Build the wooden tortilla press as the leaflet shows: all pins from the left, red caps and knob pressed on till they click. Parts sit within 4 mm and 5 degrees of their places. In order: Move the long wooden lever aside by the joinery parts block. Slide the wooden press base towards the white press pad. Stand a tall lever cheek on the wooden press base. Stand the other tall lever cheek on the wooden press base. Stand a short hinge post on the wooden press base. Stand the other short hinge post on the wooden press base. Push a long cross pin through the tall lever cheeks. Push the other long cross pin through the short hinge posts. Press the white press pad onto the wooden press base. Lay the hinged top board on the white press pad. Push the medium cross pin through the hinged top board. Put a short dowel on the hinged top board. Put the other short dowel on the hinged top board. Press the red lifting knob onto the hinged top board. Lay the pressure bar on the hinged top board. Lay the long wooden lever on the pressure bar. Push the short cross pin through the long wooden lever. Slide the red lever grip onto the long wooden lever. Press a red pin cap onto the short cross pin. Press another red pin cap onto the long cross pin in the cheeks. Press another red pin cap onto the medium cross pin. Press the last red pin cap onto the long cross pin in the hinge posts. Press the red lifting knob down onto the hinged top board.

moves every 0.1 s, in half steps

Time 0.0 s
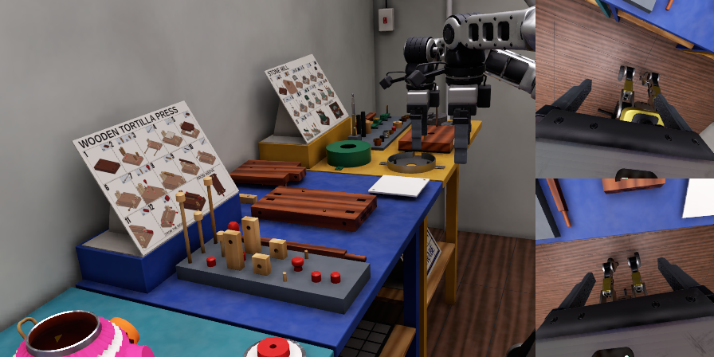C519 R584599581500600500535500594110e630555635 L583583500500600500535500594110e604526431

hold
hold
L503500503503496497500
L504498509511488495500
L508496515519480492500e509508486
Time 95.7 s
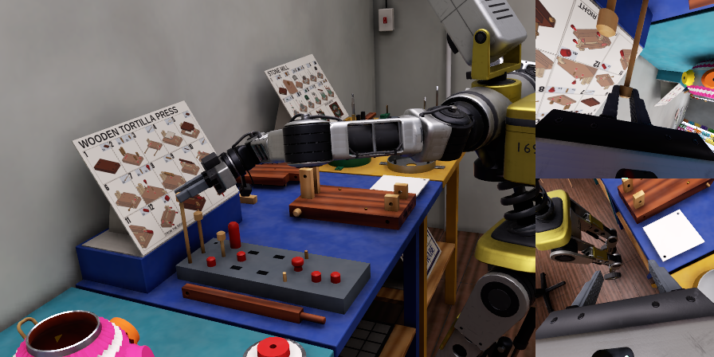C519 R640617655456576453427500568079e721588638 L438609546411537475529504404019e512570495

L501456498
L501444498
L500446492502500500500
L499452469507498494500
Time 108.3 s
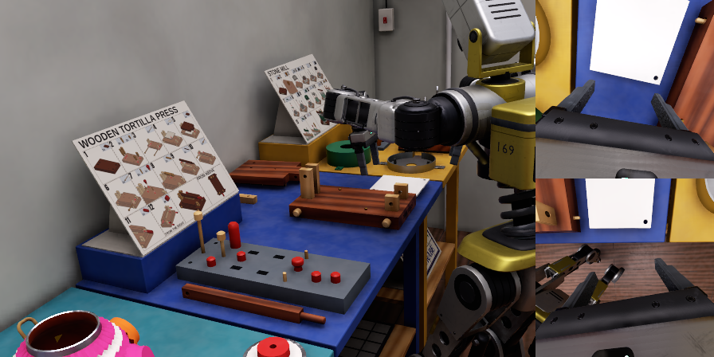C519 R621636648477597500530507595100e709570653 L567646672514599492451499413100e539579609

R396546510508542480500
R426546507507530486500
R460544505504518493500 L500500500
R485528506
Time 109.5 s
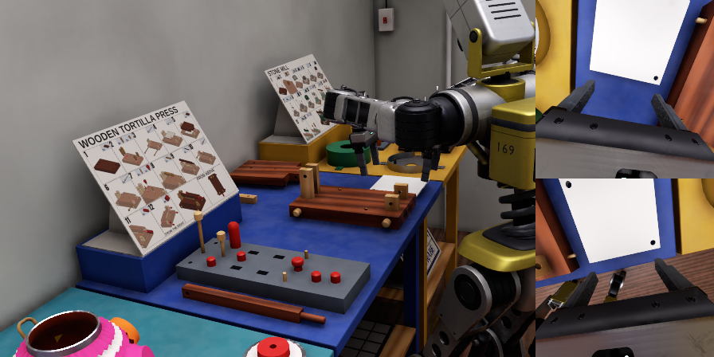C519 R607646650486599507548500588100e682572662 L567646672514599492452500413100e539579608

R500534500 L498538500
R498548500 L498550499
R500550502e490520502 L500550500
R500540502 L502540500
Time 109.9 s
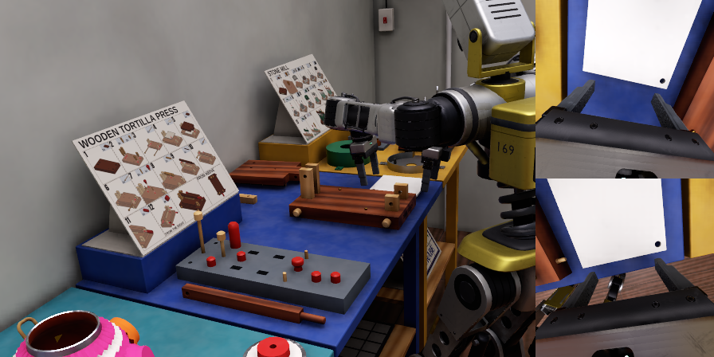C519 R607655650487599508549499587100e680576663 L567656672514599493451500413100e540584609

R500524500500500502500 L502524500
R496512501 L503512497
R493504504 L507504496
R491500506 L507500496
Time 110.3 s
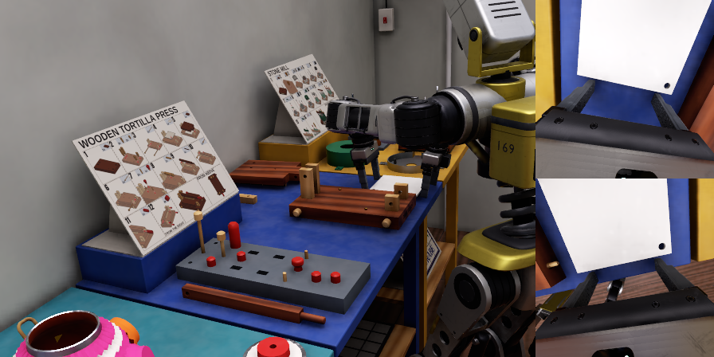C519 R607659650486599508549500587100e679578663 L568659672514599493452500413100e541586609

R493498504 L507498496
R495500503 L505498497
R495500503 L505500497
L507500496
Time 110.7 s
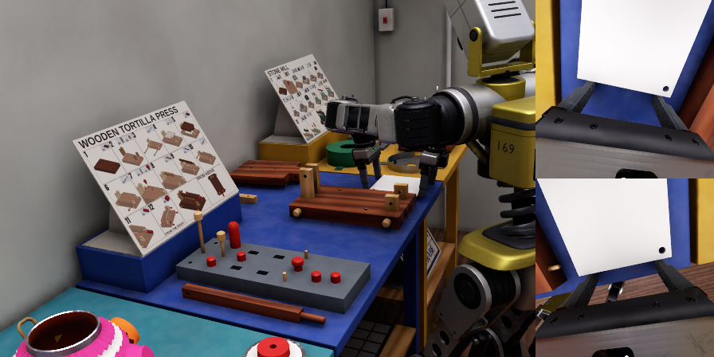C519 R606659651486599508548500588100e678578663 L568659671513599493452500412100e540586608

R495498503 L511500495
hold
hold
hold
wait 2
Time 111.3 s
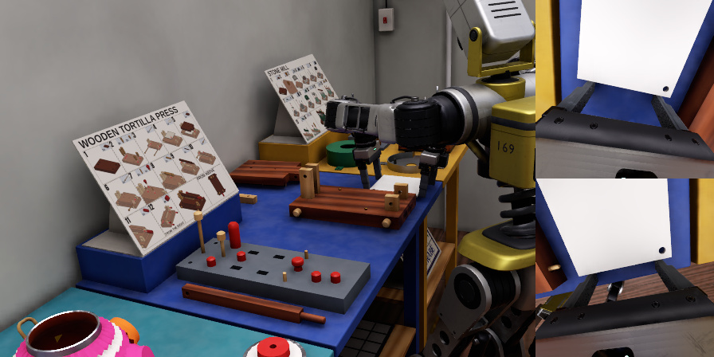C519 R606659651487599507548500588100e678578663 L569659671513599494452500412100e540586608

R493486504 L509490496
R493474504 L509476496
R493468504 L509470496
R493466504 L509468496e496476499
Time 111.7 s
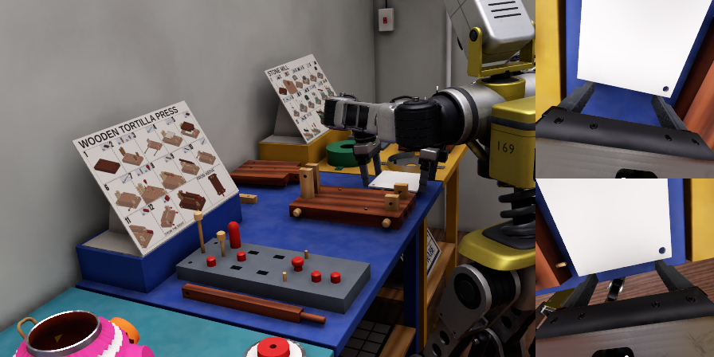C519 R606654650487599507548500587100e679576663 L569654671513599494452500412100e539584608

R491454506502494501500 L501458487499492496500
R487442505500484502500 L494446477499484496500
R481442505501474504500 L483448463499474496500
R477452506501468504500e495470497 L479456456499468496500
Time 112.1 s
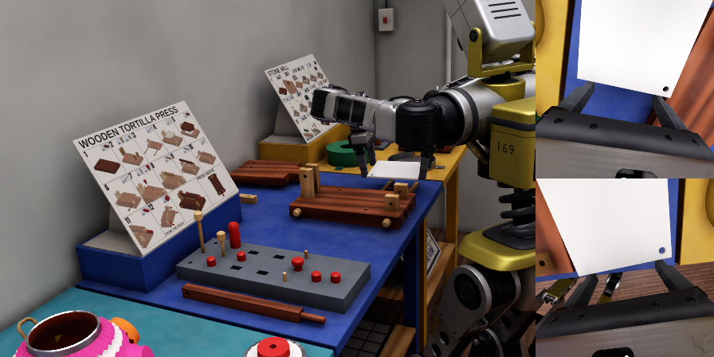C519 R604644651487599506535500594100e679572662 L564644666513599496465501406100e531576604

R472460504501466504500e491474498 L476462452499464496500
R470466505501464504500e487486499 L476466450499464496500
R468470503501464504500 L478472450499464494500
R466474502501464504500 L479478447499464494500e456474451
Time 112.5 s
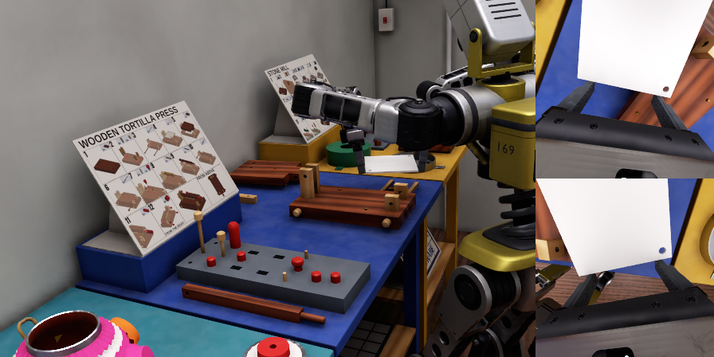C519 R599638652486599502509500600100e677568662 L557638655515599500491501400100e519570593

R461478499501464504500 L479482447499464496500e459474448
R458482497501464504500 L479484445499464496500
R454486496500464502500 L479488445499464496500
R452490495500464502500 L479492447499464496500
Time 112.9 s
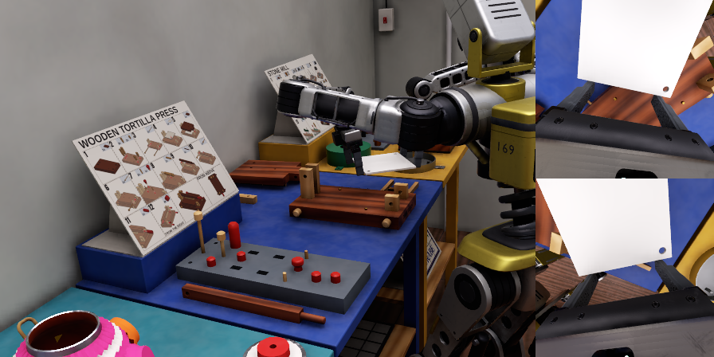C519 R592635651487599498482500598100e671568662 L551635644514599504518501402100e510566581

R449494492501464504500 L481496447499464496500
R446496490499464504500 L481498447501464496500
R444496489499464504500 L481498447501464496500
R444496489499464504500 L484498448501464496500
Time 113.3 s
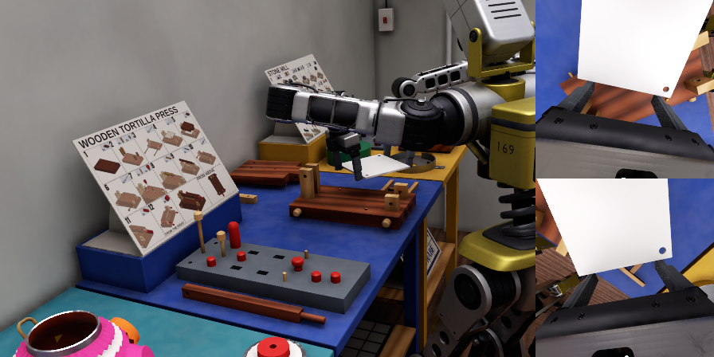C519 R583634650488599494457500590100e661569661 L545635632513599508544502410100e503566568

R443500487499464504500 L486500450501464496500
R441502485499464504500 L487502452501464496500e484500442
R441502483499464504500 L487504454501464496500
R438504482499464504500e442504481 L488504456501464496500
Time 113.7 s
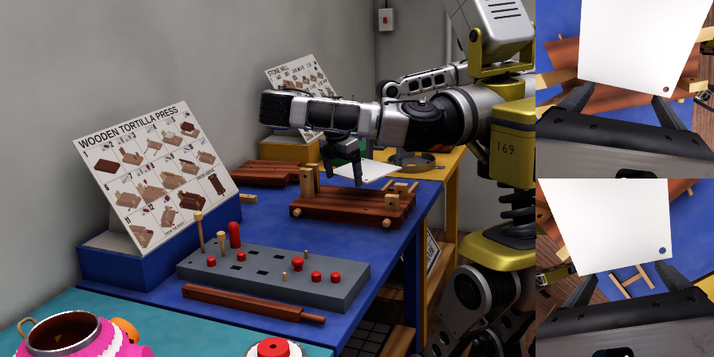C519 R572635649490599491434500575100e650572659 L540636621511599511566501425100e500566555

R438508480499464504500e439506477 L490508457501464496500
R438512480501464504500e441516475 L490512459501464496500
R437522478499464502500e437524470 L493520461501464496500
R439528475499466502500e436528466 L494528465501466496500
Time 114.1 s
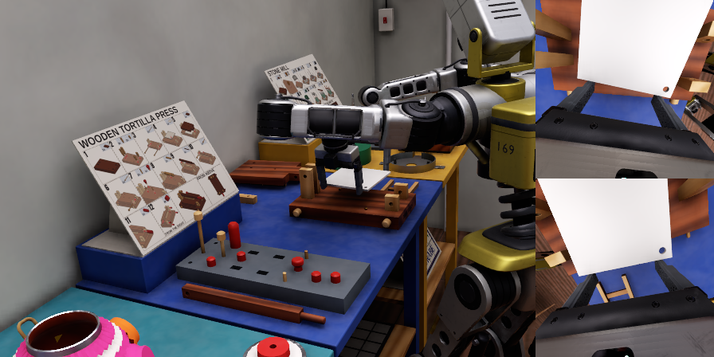C519 R560639646494599488416501555100e637575654 L537640611508599514584501445100e498569544

R454534478499476504500e455528474 L496534476501476498500e498512476
R471534482499486504500 L500532490501486498500e497512488
R485522489 L502518501
hold
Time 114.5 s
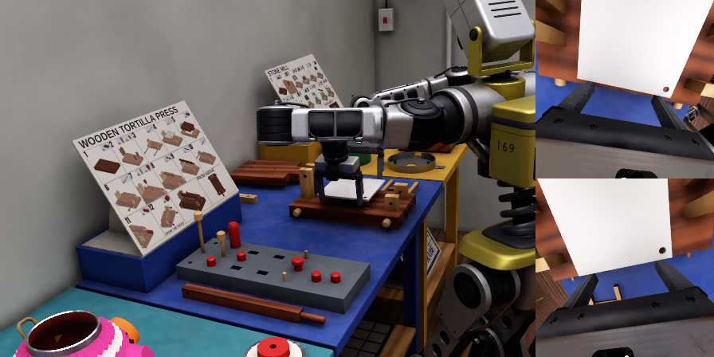C519 R556645645495599488412501547100e630579649 L536646608507599514588501453100e498572540

hold
hold
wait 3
R493508487495500505500 L505504503501500498500
R492518485 L504512501500498498500
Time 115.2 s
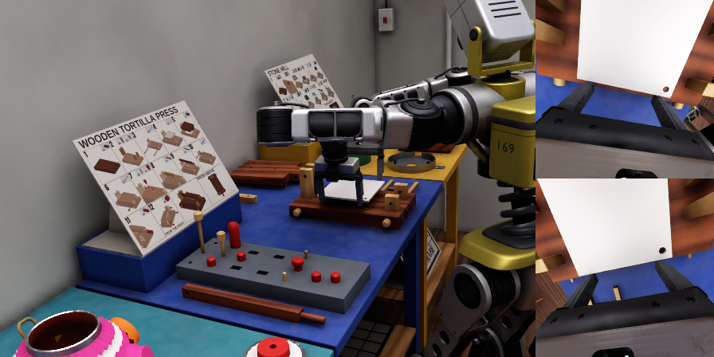C519 R556646645494599487412501547100e630580650 L536647607507599514589501453100e498572540

R492522485495500503500 L504518501
R493522487 L503520503
R495518489497500503500 L503516505
R495514489 L504510507
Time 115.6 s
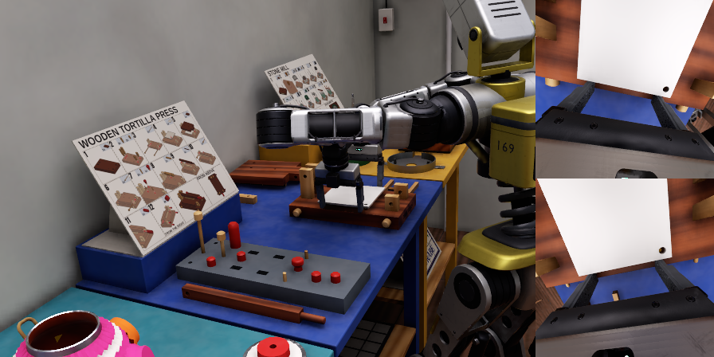C519 R556650644494599486411501546100e630583649 L536650607507599513589500454100e498573541

L504504507
hold
hold
R496500493 L500498502
R497500495 L500498498
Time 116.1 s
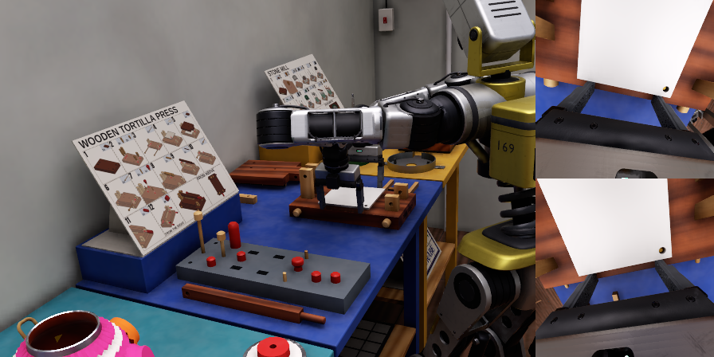C519 R556651644494599486411501546100e630583649 L536651607507599513589500454100e498573541

R497500497 L500498498
R500500498 L500498498
R500500500 L498500499500500500500
R500498502 L497500497
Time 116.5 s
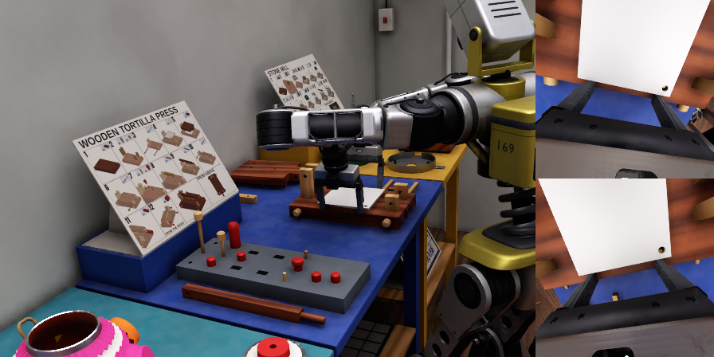C519 R555651644493599486411500546100e630584649 L536651606507599514589500454100e498574540

R503498505 L497498495
R504498507 L497498495
hold
R500500502 L500500498
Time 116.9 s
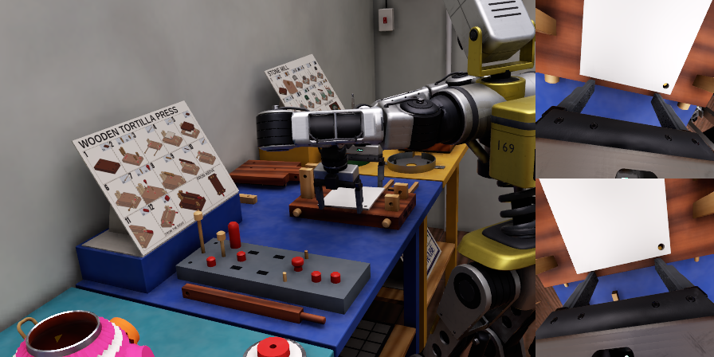C519 R556650645493599485411500546100e631584650 L536650606507599514589500454100e498574538

hold
hold
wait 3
R497500497 L498502500
R497500495502500500500 L496502499
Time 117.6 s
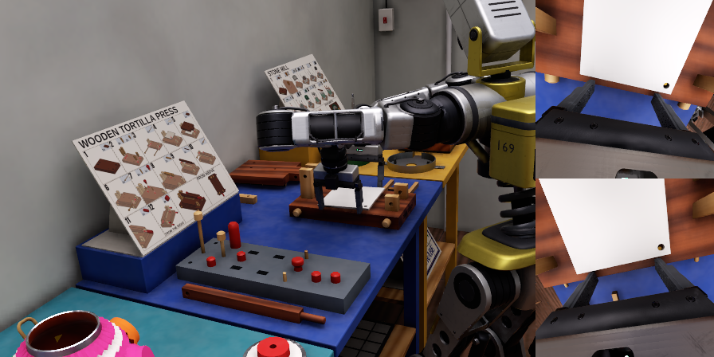C519 R556651645493599485411500546100e631584650 L535651605507599514589500454100e498574538

R496502493 L498502500
R497500495 L501500504
R499500496
R499500496 L503500503
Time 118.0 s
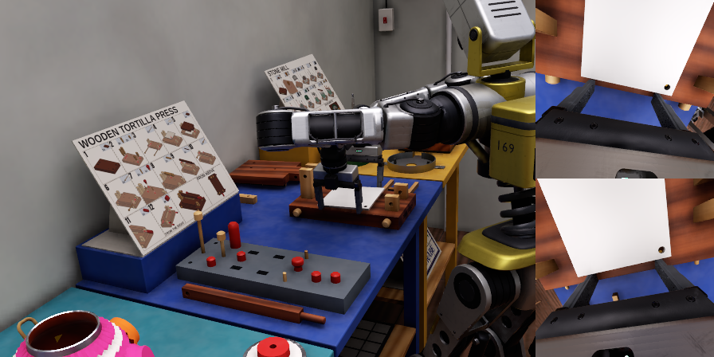C519 R555651644493599486411500546100e630584649 L535651606507599514589500454100e498574539

R497500497 L503500503
R497500495 L501500504
L501500504
R496500493
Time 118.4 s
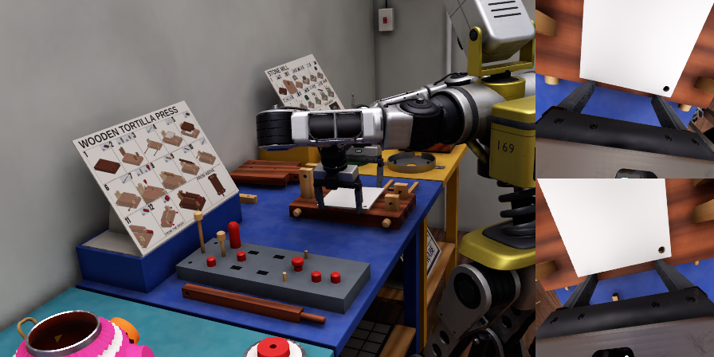C519 R555651644493599487411500547100e630583649 L535651606507599513589500454100e498574539

L503498505
hold
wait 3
R498500492 L503498505
R499500494 L504498507
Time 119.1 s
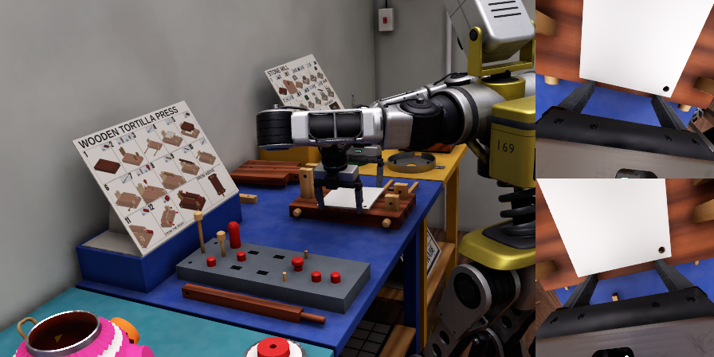C519 R555651644493599487411500546100e630583649 L535651606507599513589500454100e498574540

R499500496
R499500496 L506498509
hold
R499500494 L504498507
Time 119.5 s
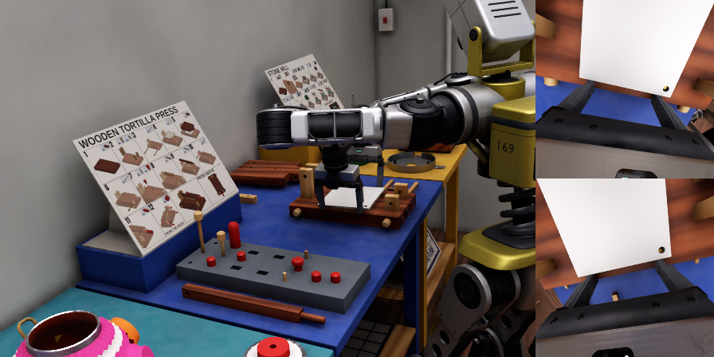C519 R556651644493599487411500546100e630583649 L536651607507599513589500454100e498574541

hold
hold
R499500496 L503498503
R501500498 L500498502
R502498500 L500498500
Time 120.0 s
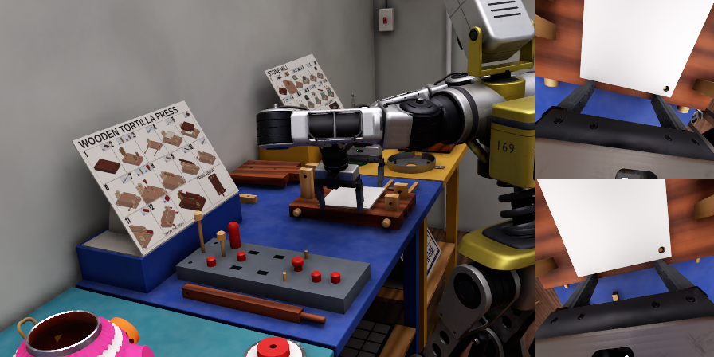C519 R556651644493599487411500546100e630584649 L536651607507599513589500454100e498574541

hold
R500498502 L500500498
R501500504 L497500497
R503498505 L497498495
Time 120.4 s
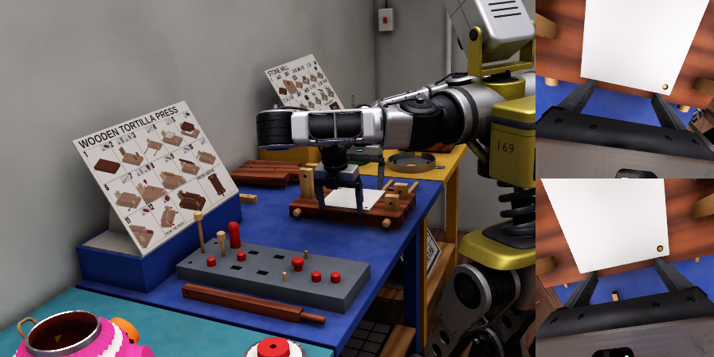C519 R556651645493599486411500546100e631584650 L536651606507599514589500454100e498574540

R503498505 L496498493
hold
R500500502
hold
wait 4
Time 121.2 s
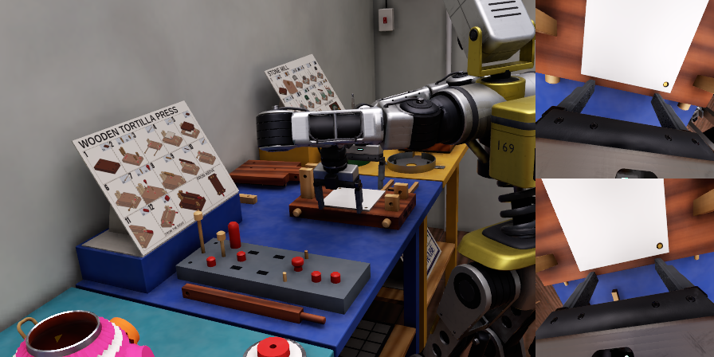C519 R556650646493599486411500546100e631583650 L535651606507599514589500454100e498574538

R500482500 L500482500
R500464500 L502464500
R500454500 L501454498498500500500
R501456498502502500500 L500452498498498500500
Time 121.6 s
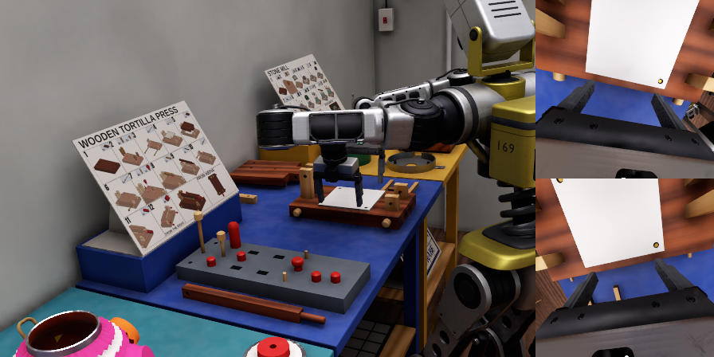C519 R556645645493599486411500546100e632580651 L536646606507599514589500454100e498573537

R513452485 L497442497498492499500
R529450464e526460514 L493428496498482499500e505476486
R547464438e536464520 L485414489495462497500
R561482420e542472521 L479408482493446496500
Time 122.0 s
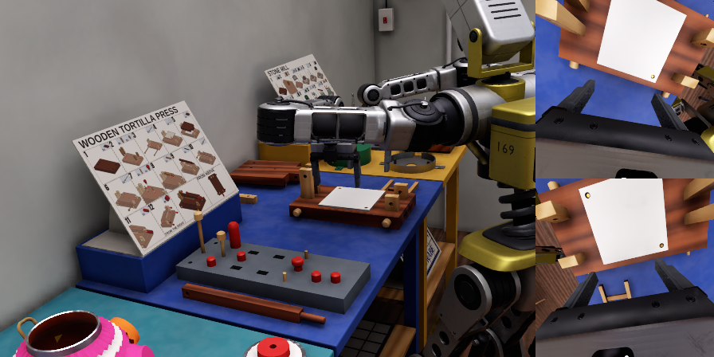C519 R562635638493599488412499547100e637573654 L534629604506599512595498468100e499569533

R555492427 L480424484493448496500
R539496450 L485448489493462497500
R521498475 L490476494496480499500
hold
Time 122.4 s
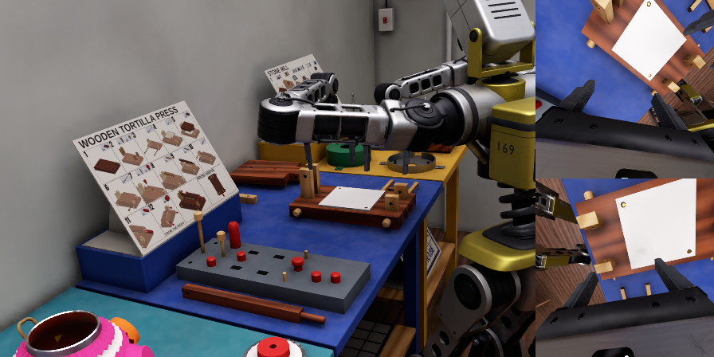C519 R571633627492599488412499547100e643571656 L531617602505599510600495496100e499567530

L500500500
hold
hold
hold
R498500500
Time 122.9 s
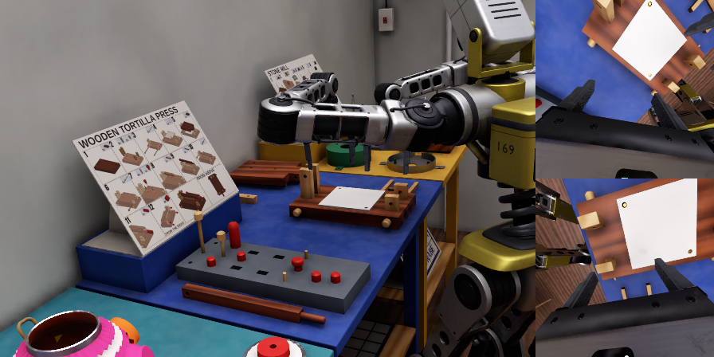C519 R571633627493599487412500547100e643571656 L531617602505599510600495497100e499567530

hold
hold
hold
B500500498
B500500491
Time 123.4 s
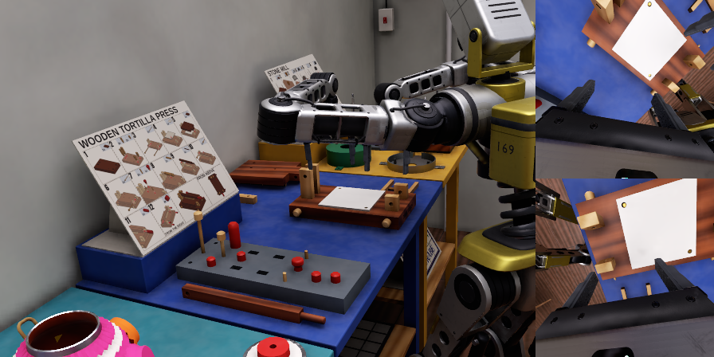C519 R571633627493599487412500547100e643571656 L531617602505599510600495496100e499567530

B500500481
R500500500 B500500471
L500500502 B500500461
B500500452
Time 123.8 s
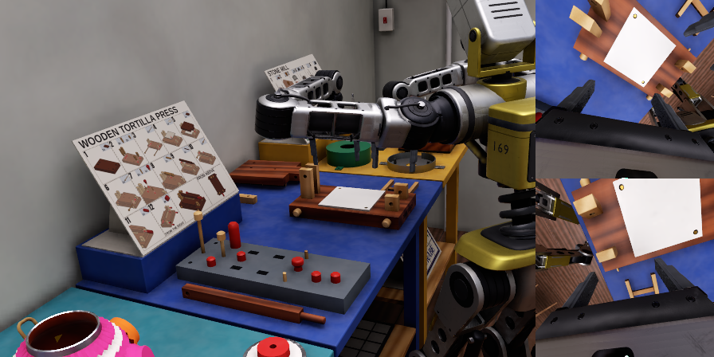C519 R578633632492599488417500556100e651571654 L536617611506599509599495486100e498567541

R502500501 B500500444
L502500501 B500500437
B500500431
L500500500500502500500 B500500426
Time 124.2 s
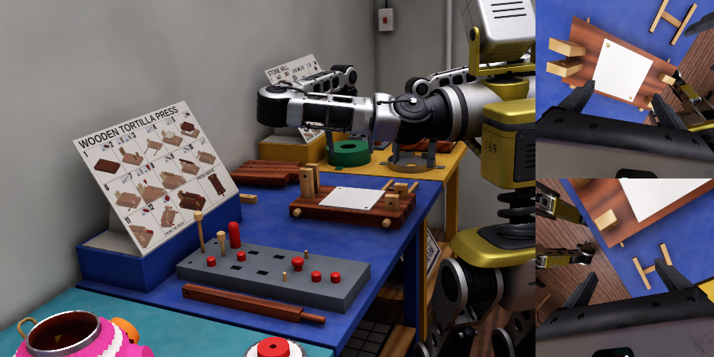C519 R595633640489599490429500571100e670571648 L549617628508599508594495467100e498567565

L500500500 B500500422
B500500420
B500500420
B500500420
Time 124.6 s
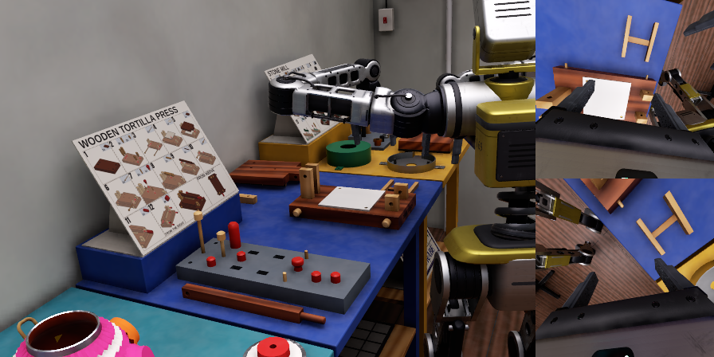C519 R616633645487599493448500586100e691571636 L569617645510599505583495445100e504567596

R500500500 B500500421
B500500424
B500500429
B500500435
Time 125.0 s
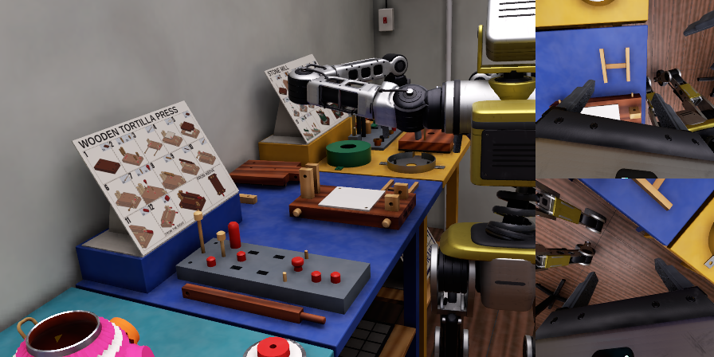C519 R635633646486599495466500594100e708571619 L588617655510599503571495430100e517567623

B500500441
B500500449
B500500457
R498500500 B500500466
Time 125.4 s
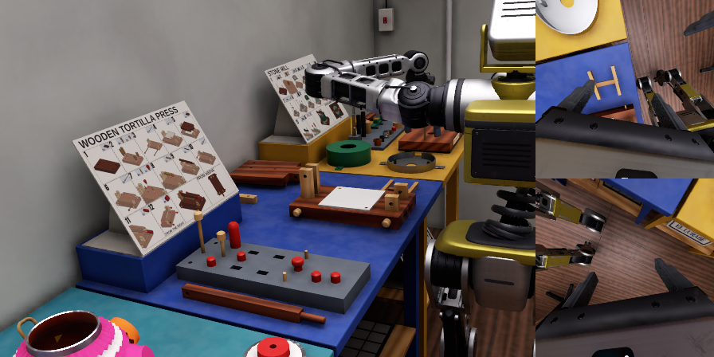C519 R651633643485599498483500599100e717571606 L606617660511599502558495419100e529567639

L498500500 B500500476
B500500487
R498500500 L496500499500498500500 B502500496
L498500499 B509500500
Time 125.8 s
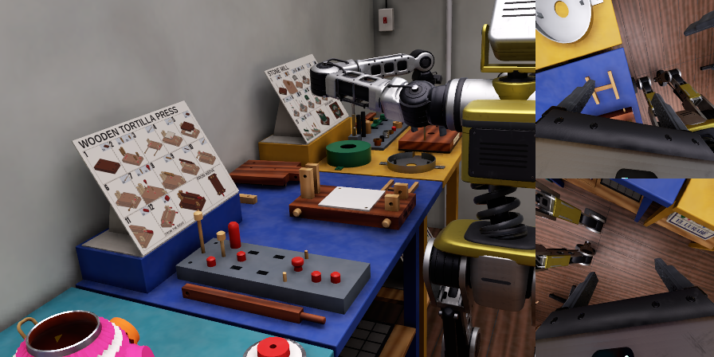C519 R653633643485599498486500599100e720571602 L609617661511599501556495417100e533567644

B520500500
B532500500
B543500500
B552500499
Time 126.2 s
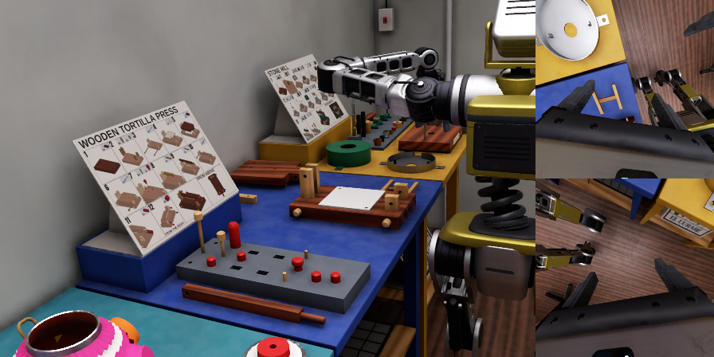C519 R661633656486599498486499599100e725571613 L617617674511599502556495417100e539567655

B558500499
B563500500
B565500500
B565500499
